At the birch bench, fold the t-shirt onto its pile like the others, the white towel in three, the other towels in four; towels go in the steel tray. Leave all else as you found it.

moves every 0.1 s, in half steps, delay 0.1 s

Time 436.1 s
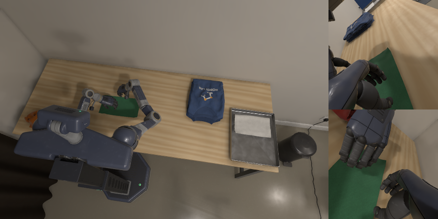C565 R410852441500600499403501524040t515519624i521574625m504574625r488575622l472577609e474805371 L392852413499600499400499503040t515481625i521426625m504426626r487425622l473423609e338830354

R463528500500482500500 L535528485500518500500
R469528499500486500500 L529530487501514498500
R482528499 L517530490501508498500
R490530497e488500505 L508532494
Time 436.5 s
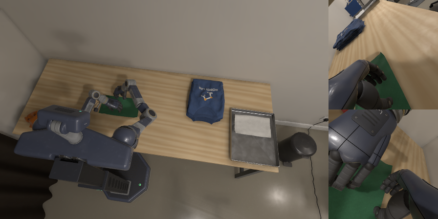C565 R404859441500600499401500514040t515519624i521574625m504574625r488575622l472577609e468804374 L399859411500600499401500514040t515481625i521426625m504426626r487425622l473423609e339829354

R497532497 L503532497
R501530498 L501530498
R501520498 L499518498
L499506498
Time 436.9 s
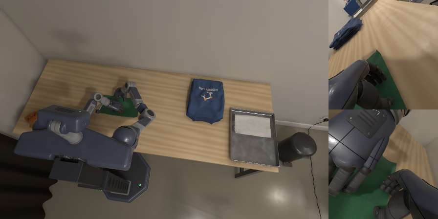C565 R403865441500600499401500514040t515519624i521574625m504574625r488575622l472577609e466805374 L399865411500600499401500514040t515481625i521426625m504426626r487425622l473423609e339830352

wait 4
R499498498 L501498498
hold
hold
hold
R501500498
R501504498 L499502498
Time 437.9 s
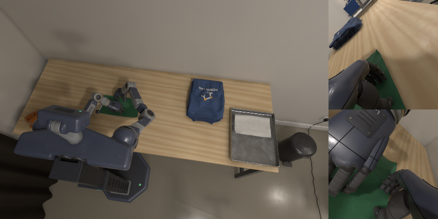C565 R403865441500600499401500514040t515519624i521574625m504574625r488575622l472577609e466805374 L399865411500600500401500514040t515481625i521426625m504426626r487425622l473423609e339830352

R501506498 L499504498
R499504498 L501504498
R499504498 L501502498
R501506498 L501504498
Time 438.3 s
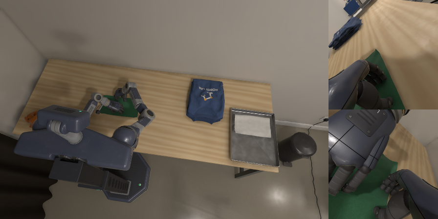C565 R403866441500600499401500514040t515519624i521574625m504574625r488575622l472577609e465805374 L399866410500600500401500514040t515481625i521426625m504426626r487425622l473423609e339830352

L501508498
L501508498
Rm500501500 L499508498m500499500
hold
Rm500501501
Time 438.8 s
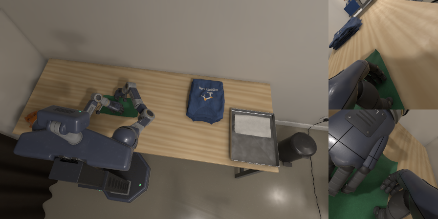C565 R403866441500600500401500514040t515519624i521574625m504574625r488575622l472577609e465805374 L399866410500600500401500514040t515481625i521426625m504426625r487425622l473423609e339830352

hold
Rt500500501m500501501 Lt501499499
Rt500505500i500496500m500496500r500494500l500495500 Lt500494500i500504500m500505500r500505500l500506500
Rm500495500
Rt500505500i500496500r500494500l500495500 Li500504500r500505500l500506500
Rt500505500i500496500m500495500r500494499l501495500 L498506499t500495500i500504500m500505500r500505500l500505500
R499506498i500496500m500495500r500494500l501495500 Lt500494500i500504500m500505500r500505500l500505500
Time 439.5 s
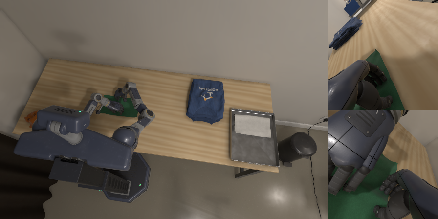C565 R404866441500600500401500514033t515522624i521570625m504569625r488569622l472572609e465805374 L399866410500600500401500514033t515478625i521429625m504431625r487430622l472429609e339830352

Rt500505500i500496500m500495500r500494500l500495500 Lt500494500i500504500m500505500r500505500l500505500
Rt500506500i500496500m500495500r500495500l500495500 Lt500494500i500504500m500505500r500505500l500505500
Rt500506500i500496500m500495500r500494500l500495500 Lt500494499i500505500m500505500r500505500l500505500
Rt500507499i500496500m500495500r500494500l500495500 Lt501493499m500505500r500505500l500505500
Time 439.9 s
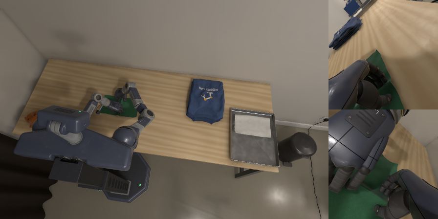C565 R403866441500600500401500514025t515524625i521565625m504564625r488562622l472565609e465805374 L399866411500600500401500514023t514473625i521433625m504436625r487437622l472436609e339830352

Rt500507499i500496500m500495500r500495500l500495500 L499508498t501494500i500505500m500505500r500505500l500505500
Rt500507499i500496500m500495500r500494500l500495500 Li500505500m500505500r500505500l500505500
Ri500496500m500495500r500494500l500494500 Lt500496500m500505500r500506500l500505500
Rt500505500i500496500m500495500r500494500l500494500 Lt500494500i500505500m500506500r500506500l500505500
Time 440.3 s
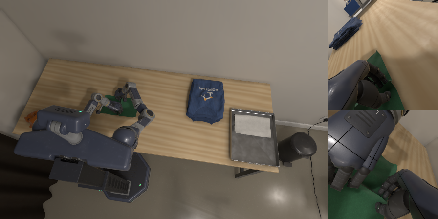C565 R403866441500600500401500514014t515530624i521560625m504558625r488555622l472559609e465805374 L399866411500600500401500514012t515467625i521439625m504442626r487443622l472442609e339830352

R501508496i500496500m500495500r500494500l500494500 Lt500493499i500505500m500506499r500506500l500505500
Rt500505500i500496500m500495500r500495500l500494500 Lt500493499i500505500m500506499r501506500l501505500
Rt500506500i500496500m500495500l500495500 Lt500497499i500505500m500506499r501506499l501505500
Rt500506500i500495500m500494500 Li500506500m500506499
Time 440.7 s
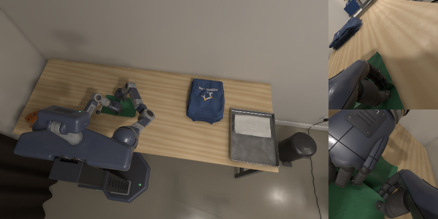C565 R403866441500600500401500514006t514533625i521555625m504553626r488548622l472552610e465805374 L399866410500600500401500514006t515466625i521443626m504446626r487449622l472448609e339830352

R501508498t501507500i500495500m500499500 Li500506500m500506499r500503499
Rt501503499i500495499m500500499 Lt501494499i500504499m500502499l500501500
R501508498i500494499 Lt501489497i500504498m500502498
Rt501508498i500497499m500497499 Lt501484496i500506497m500504498
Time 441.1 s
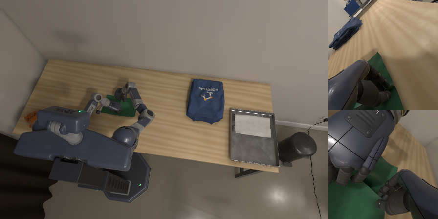C565 R403866441500600500401500514002t515535625i521552626m504552626r488547622l472549610e465805374 L399866410500600500401500514004t514467626i521448626m504449626r487452622l473451609e339830352

Rt501513497i499495498m500495499 Lt502482495i500506497
Rt501517495i499494497 L497508497
Rm501495498 Lt502482495m501505498
hold
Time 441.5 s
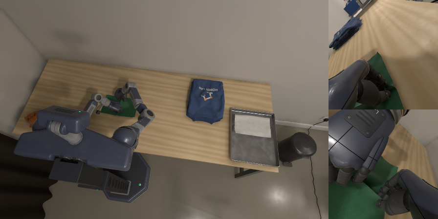C565 R403866441500600500401500514001t515536625i521553626m504551626r488547622l472549610e465805374 L399866411500600500401500514002t515466626i521449626m504450626r487452622l473451609e339830352

hold
hold
hold
hold
hold
hold
R499508496
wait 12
R499498498 L497498497
R499486498500498500500 L497488497
R498476499 L500478500499500502500m500505498
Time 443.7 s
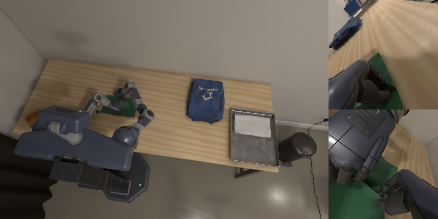C565 R403866441500600499401500514001t515536625i521553626m504551626r488547622l472549610e466805374 L399865410500600500401500514001t515465626i521449626m504450626r487451622l473451609e339830352

R499468498 L501470498
R499462498 L501466496
R499458498 L503460497t501482495
R499454498 L502454499
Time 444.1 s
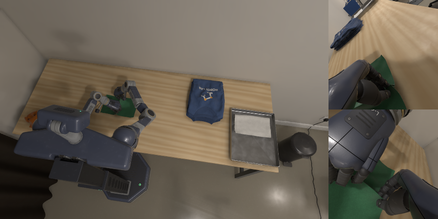C565 R403858441500600500401500513001t515536625i521553626m504551626r488547622l472549610e467804375 L399859410499600500401499514001t515465626i521449626m504450626r487451622l473451609e339829355

R498450499 L501450498i499507497m501506497
R498448499 L501448498
R499446498 L502446499t502481494
R499442498e510476515 L502442499
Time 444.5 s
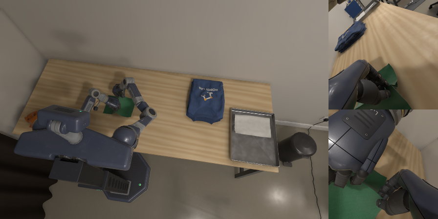C565 R403848442500600500401500513000t515536625i521553626m504551626r488547622l472549610e469801376 L400848410499600500401499514001t515465626i521449626m504450626r487451622l473451609e339828359

R499438498e512472518 L501440498
R501434498 L501436498
R501432498 L501432498
R499430498 L501430498
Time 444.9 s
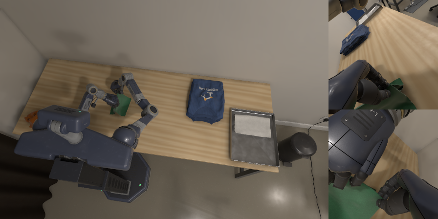C565 R403834442500600500401500513000t515536625i521553626m504551626r488547622l472549609e472795379 L400834411499600500401499514001t515465626i521449626m504450626r487451622l473451609e340825367

R499430498 L501430498
R499430498 L501432498e501472546
R501436498 L501436498e491468547
R499460498 L498460499e489476532
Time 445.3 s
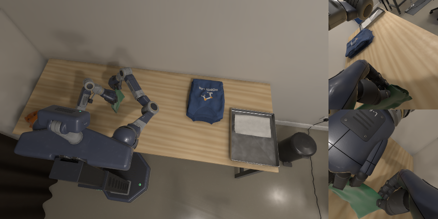C565 R403819442500600500401500513000t515536625i521553626m504551626r488547622l472549610e472789383 L400819411499600500401499514001t515465626i521449626m504450626r487451622l473451609e340819377

R499486498
hold
hold
hold
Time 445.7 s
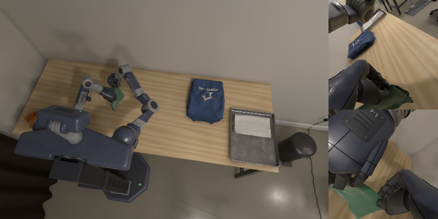C565 R402815442500600500401500513000t515537625i521553626m504551626r488547622l472549609e472788383 L400816411499600499401499514001t515465626i521449626m504450626r487451622l473451609e339818378

hold
hold
hold
hold
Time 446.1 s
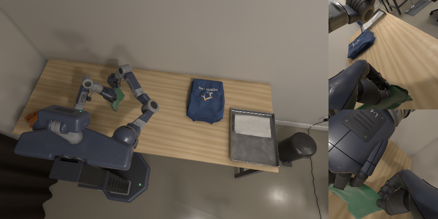C565 R402816442500600500401500513000t515537625i521553626m504551626r488547622l472549609e472788383 L400816411499600499401499514001t515465626i521449626m504450626r487451622l473451609e339818378

hold
hold
hold
hold
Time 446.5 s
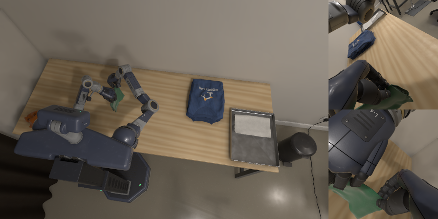C565 R402816442500600500401500513000t515537625i521553626m504551626r488547622l472549609e472788383 L400816411499600499401499514001t515465626i521449626m504450626r487451622l473451609e339818378

hold
R501492498 L501492498
R501480498e499476502 L501478498e499480502
R499466498e499460502 L501466496e501466498
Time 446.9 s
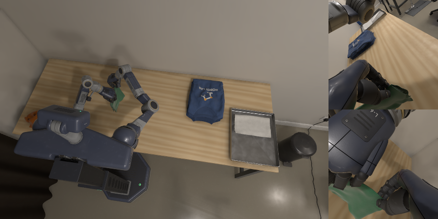C565 R403815442500600500401500513000t515537625i521553626m504551626r488547622l472549609e473786383 L400815411499600499401499514001t515465626i521449626m504450626r487451622l473451609e339816378

R499462496e499460502 L499464496e499462498
R499472496e498472501 L499474496e498472499
hold
L500498500
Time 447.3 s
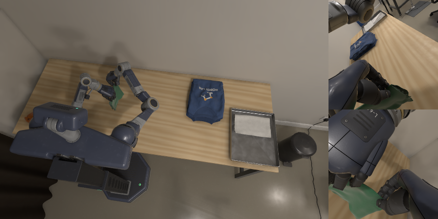C565 R402808441500600500401500513000t515537625i521553626m504551626r488547622l472549609e473780383 L400808410499600500401499514001t515465626i521449626m504450626r487451622l473451609e339810378

hold
hold
hold
hold
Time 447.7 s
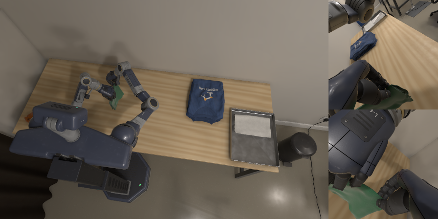C565 R402808442500600500401500513000t515537625i521553626m504551626r488547622l472549609e473780383 L400808411499600499401499514001t515465626i521449626m504450626r487451622l473451609e339810378

B499499500
B497493500
B494484500
B490475500
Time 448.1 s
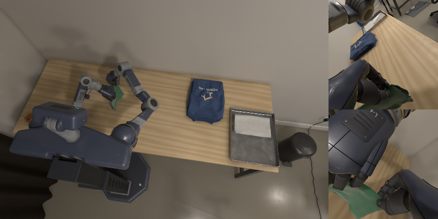C565 R403808441500600500401500513000t515537625i521553626m504551626r488547622l472549610e476780381 L401808410499600499401500514001t515465626i521449626m504450626r487451622l473451609e342810376

B486467500
B482459500
B479452500
B477446500
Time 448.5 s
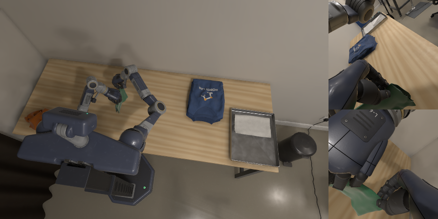C565 R419808432500600500401500513000t515537625i521553626m504551626r488547622l472549610e492780372 L417808401499600499401499514001t515465626i521449626m504450626r487451622l473451609e359810367

B476442500
B475440500
B474439500
B474438500
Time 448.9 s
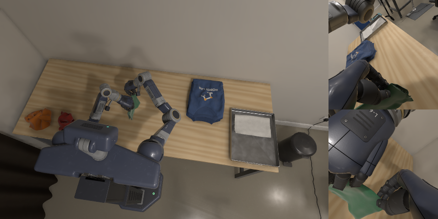C565 R443808418500600500401500513000t515537625i521553626m504551626r488547622l472549609e516780358 L441808387499600499401499514001t515465626i521449626m504450626r487451622l473451609e383810352

B474439500
B475442500
B477446499
B480451499
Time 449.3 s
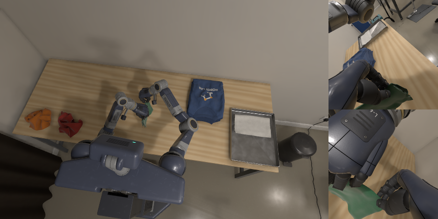C565 R468808403500600500401500513000t515537625i521553626m504551626r488547622l472549610e541780343 L466808372499600499401499514001t515465626i521449626m504450626r487451622l473451609e407810338

B482458500
B485466501
B489474500
B493482500
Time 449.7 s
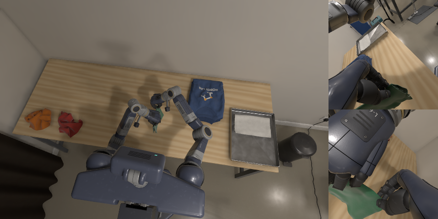C565 R485808394499600500401499513000t515537625i521553626m504551626r488547622l472549609e555780335 L482808363499600499401499514001t515465626i521449626m504450626r487451622l473451609e422810330

B497491500
B499496500
B500494500
B500487500
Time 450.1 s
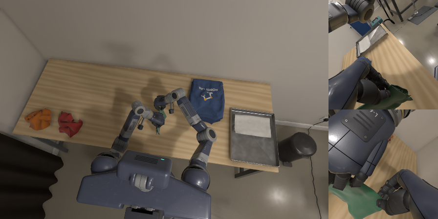C565 R488808392500600500401500513000t515537625i521553626m504551626r488547622l472549609e558780334 L485808361499600499401499514001t515465626i521449626m504450626r487451622l473451609e425810328

B500481499
B499474499
B499468499
B499463500
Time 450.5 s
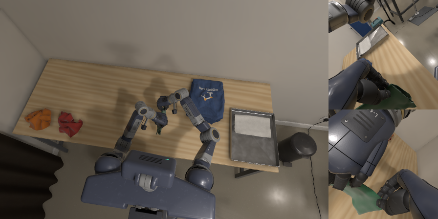C565 R497808391500600500401500513000t515537625i521553626m504551626r488547622l472549609e570780331 L495808360499600499401499514001t515465626i521449626m504450626r487451622l473451609e436810327

B499458499
B499453499
B499449499
B499445499
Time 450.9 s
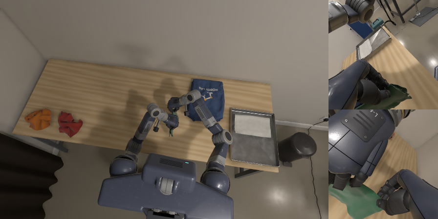C565 R516808388500600500401500514000t515537625i521553626m504551626r488547622l472549609e589780328 L514808357499600499401499514001t515465626i521449626m504450626r487452622l473451609e456810324

B499441499
B499437499
B498435499
B498433499
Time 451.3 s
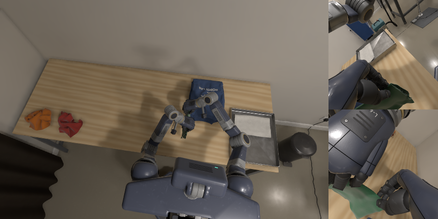C565 R543808384500600500401500514000t515537625i521553626m504551626r488547622l472549609e617780324 L541808353499600499401499515001t515465626i521449626m504450626r487452622l473451609e483810320

B499432498
B499431498
B498431499
B498431499
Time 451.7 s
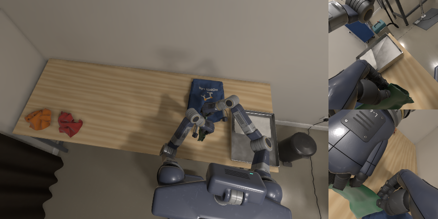C565 R574808379500600500401500515000t515537625i521553626m504551626r488547622l472549609e647780319 L571808348499600499401499515001t515465626i521449626m504450626r487452622l473451609e513810315

B499432498
B499433498
B498435499
B498438499
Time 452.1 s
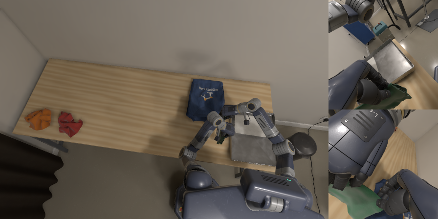C565 R604808374500600500401500515000t515537625i521553626m504551626r488547622l472549609e676780313 L601808343499600499401499516001t515465626i521449626m504450626r487452622l473451609e543810311

B499441499
B499444499
B499448499
B499453499
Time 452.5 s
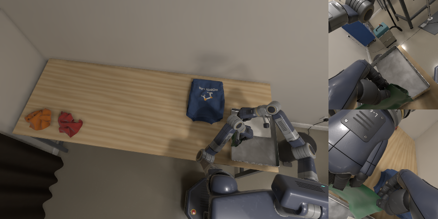C565 R630808369500600500401500515000t515537625i521553626m504551626r488547622l472549609e701780309 L627808338499600499401499516001t515465626i521449626m504450626r487452622l473451609e567810307

B499458499
B499463499
B500468499
B500474500
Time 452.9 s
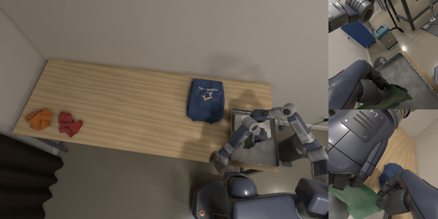C565 R648808366500600500401500516000t515537625i521553626m504551626r488547622l472549610e718780306 L645808335499600499401499516001t515465626i521449626m504450626r487452622l473451609e584810304

B499480500
B499486500
B500492500
hold
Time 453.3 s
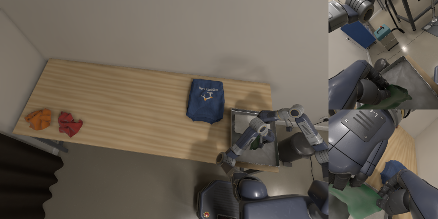C565 R656808365500600500401500516000t515537625i521553626m504551626r488547622l472549610e724780305 L653808334499600499401499516001t515465626i521449626m504450626r487452622l473451609e591810303

hold
hold
hold
L501498496
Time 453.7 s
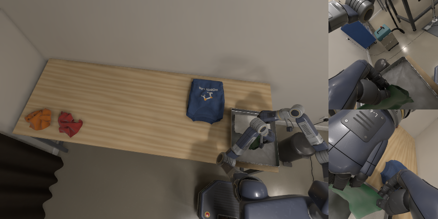C565 R655808365500600500401500516000t515537625i521553626m504551626r488547622l472549609e724780305 L652808334499600499401499516001t515465626i521449626m504450626r487452622l473451609e591810303

hold
hold
hold
hold
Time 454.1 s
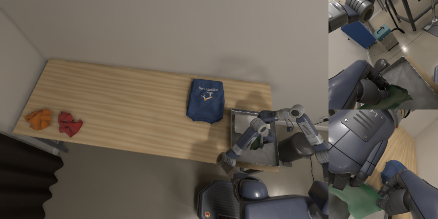C565 R655808365500600500401500516000t515537625i521553626m504551626r488547622l472549610e724780305 L653808334499600499401499516001t515465626i521449626m504450626r487452622l473451609e591810303

hold
hold
hold
R477512487 L477514487e473510486
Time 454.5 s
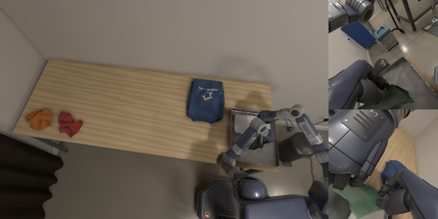C565 R655808365500600500401500516000t515537625i521553626m504551626r488547622l472549610e724780305 L652808334499600499401499516001t515465626i521449626m504450626r487452622l473451609e591810303

R452528478 L453528476501498498500e449518469
R439534474 L441532473e441520458
R439532474502498499500 L443532475e446516456
R446532478 L448532479e452514457
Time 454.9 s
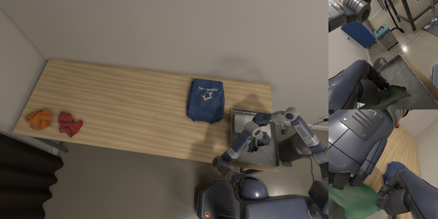C565 R646814361500600500401500515000t515537625i521553626m504551626r488547622l472549609e720784305 L643814330500600500401500515001t515465626i521449626m504450626r487452622l473451609e579814294

R451534482 L451532482e456512458
R456534487499500502500 L456532487e463510460
R461532491 L461532491e480512461
R471530494 L471530494e496514463
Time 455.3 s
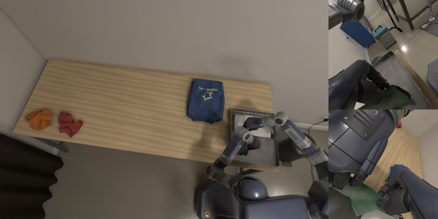C565 R635822358500600500401500515000t515537625i521553626m504551626r488547622l472549609e714787305 L632821327500600500401500515001t515465626i521449626m504450626r487452622l473451609e572817284

R481528495 L481528495e502512470
R497526495 L495526495e504508478
R512524495 L510526494501498502500e506508487
R527522493503500505500 L527524493502498507500e509504498
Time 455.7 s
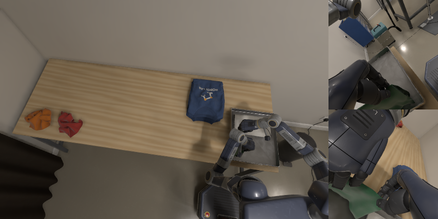C565 R632828357500600500401500515000t515537625i521553626m504551626r488547622l472549609e713790303 L629828326500600500401500515001t515465626i521449626m504450626r487452622l473451609e573820278

R540520491503500511500 L540522493501500511500
R550520491501500513500 L551520489503500511500
R555522491501500513500 L553522488503500511500
R553524488503500511500 L553524488503500511500
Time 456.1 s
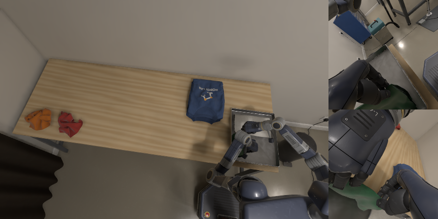C565 R640833356493600501401493515000t515537625i521553626m504551626r488547622l472549609e721797295 L638833324492600501401492515001t515465626i521449626m504450626r487452622l473451609e576819281

R553526488503500511500 L553528490503500511500
R553530490501500511500 L553530490503500511500
R553532490501500511500 L553532490501500511500
R551534489501500511500 L551534489501500511500
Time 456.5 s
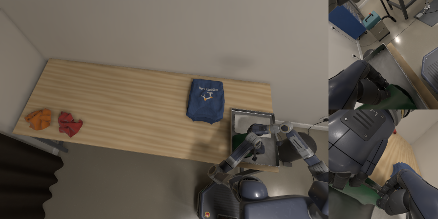C565 R652839354484599503402484515000t515537625i521553626m504551626r488547622l472549609e725804285 L649840323483599502403483515001t515465626i521449626m504450626r487452622l473451609e580818287

R548534491501500513500e514516466 L548534491503500511500
R546536490501498511500 L546536490504500509500
R546536490501500511500 L544536490504500509500
R542536491501500511500 L542536491504500509500
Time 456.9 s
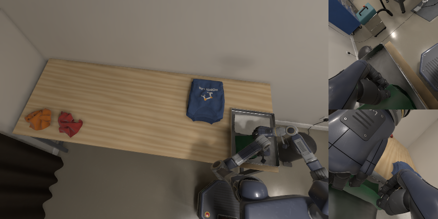C565 R662847352475597504404475514000t515537625i521553626m504551626r488547622l472549609e728808278 L660848321475597503404474514001t515465626i521449626m504450626r487452622l473451609e585816293

R540536493501500511500 L540536493504500509500
R535534493502500509500 L534536491502500509500
R531532492502500507500 L529532492500500506500
R527530493501500504500 L525530493501500504500
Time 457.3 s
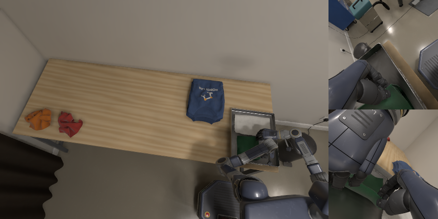C565 R670855351467594505407467514000t515537625i521553626m504551626r488547622l472549609e727810274 L668856320467594505407467514001t515465626i521449626m504450626r487452622l473451609e591814297

R523528494501500504500 L523528494501500504500
R520526495501500504500 L522526496501500504500
R520524495501500504500 L520524495501500504500
R511514497 L511514497
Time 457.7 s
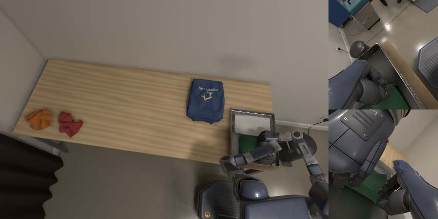C565 R676861350464593506408463514000t515537625i521553626m504551626r488547622l472549609e727811273 L673862319463593505408463514001t515465626i521449626m504450626r487452622l473451609e596812299

hold
hold
L497500497
hold
